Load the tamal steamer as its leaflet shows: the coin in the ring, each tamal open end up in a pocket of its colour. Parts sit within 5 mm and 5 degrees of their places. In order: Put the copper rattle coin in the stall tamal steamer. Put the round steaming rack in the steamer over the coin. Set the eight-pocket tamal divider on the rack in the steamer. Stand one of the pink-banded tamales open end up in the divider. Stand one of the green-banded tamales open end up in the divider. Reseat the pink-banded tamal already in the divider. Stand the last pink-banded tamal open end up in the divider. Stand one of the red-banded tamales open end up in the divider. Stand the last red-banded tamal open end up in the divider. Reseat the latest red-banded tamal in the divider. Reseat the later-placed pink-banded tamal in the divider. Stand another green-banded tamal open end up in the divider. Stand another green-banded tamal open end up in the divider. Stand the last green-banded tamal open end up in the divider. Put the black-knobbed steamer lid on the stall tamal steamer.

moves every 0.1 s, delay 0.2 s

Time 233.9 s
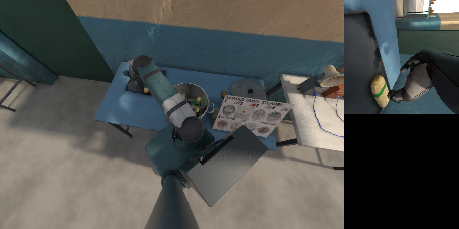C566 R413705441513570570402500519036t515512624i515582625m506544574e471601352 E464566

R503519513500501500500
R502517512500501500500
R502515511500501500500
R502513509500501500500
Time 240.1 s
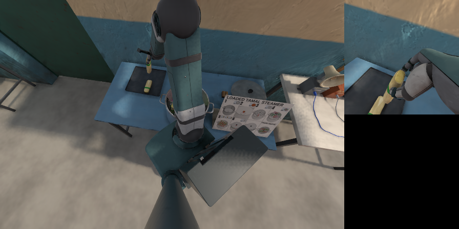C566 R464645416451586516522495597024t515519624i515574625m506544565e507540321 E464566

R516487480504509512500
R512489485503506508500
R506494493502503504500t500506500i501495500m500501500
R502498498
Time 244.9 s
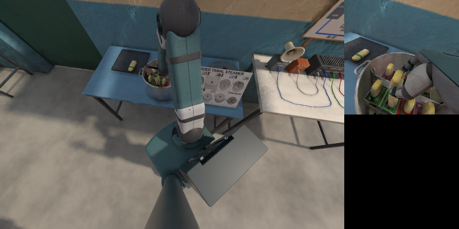C566 R474662405456588515522494597024t516520624i515573626m506545565e507542326 E464566

R499490501498490489500t499507499
R499489501498488488500
R498488501499487487500
R498488501500486487500
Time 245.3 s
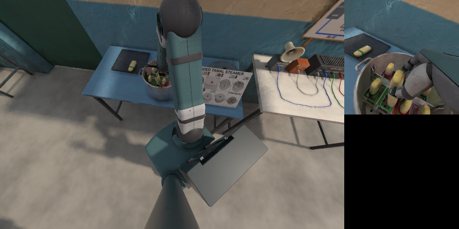C566 R474660405463592510513495599024t515520624i515573626m506545565e508541324 E464566

R498489500500486488500
R498490500501486488500
R498490500502486488500
R498490500502486489500
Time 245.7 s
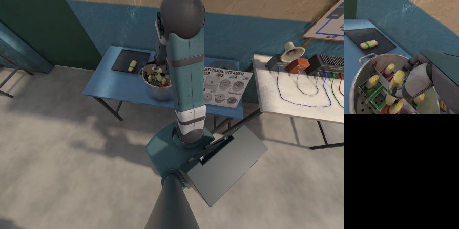C566 R474655405479598504493495600024t514520624i515573626m506545565e508539321 E464566

R498491500502487490500
R499493500502490492500
R500499500500499499500
R501505500498509507500
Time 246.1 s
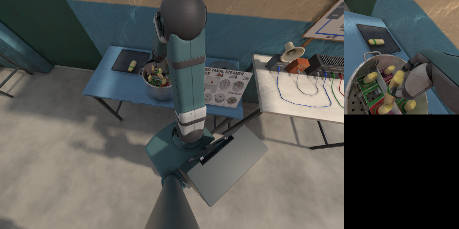C566 R474652405495600504472495596024t514520624i515573626m506545565e508538318 E464566

R502509500497514511500
R502509500498515511500
R502509500499514511500
R502509500499514512500
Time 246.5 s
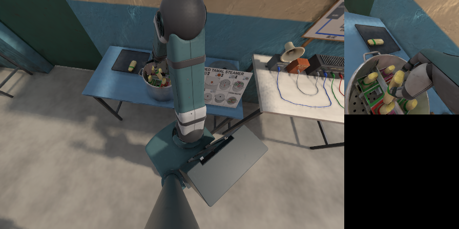C566 R474653405489599503480495598024t514520624i515573626m506545565e508538319 E464566

R503510500500514512500t502507499
R503510499500514512500
R502510499501513512500
R502510499502512512500
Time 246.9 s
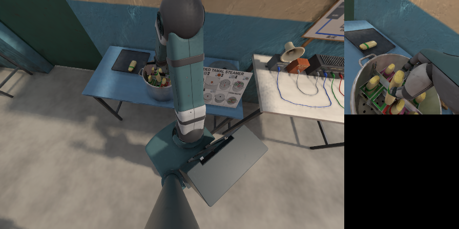C566 R474657405473596505501495600024t515520624i515573626m506545565e508540322 E464566

R502508499502510510500
R502506499501507507500
R501503499501504504500
R500501500
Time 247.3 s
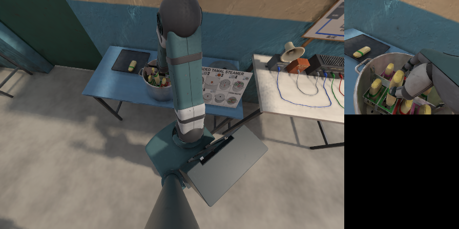C566 R474661405459590513519495598024t515520624i515573626m506545565e507542325 E464566

R500500500
R500500500500500500500
hold
hold
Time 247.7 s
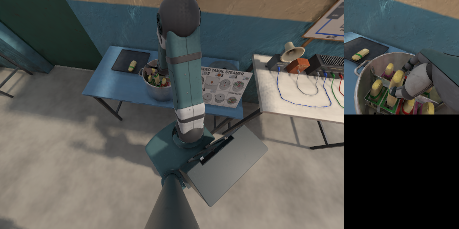C566 R474662405456588515522495597024t515520624i515573626m506545565e507542326 E464566

R499503501
R497506501t499507499
R496508502
R497509502
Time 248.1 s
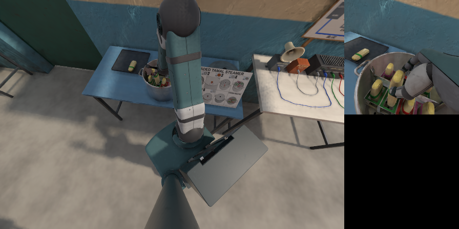C566 R474662406456588515522495597024t515520624i515573626m506545565e507543327 E464566

R498512501500500500500
R499516500
R500518500
R501519500
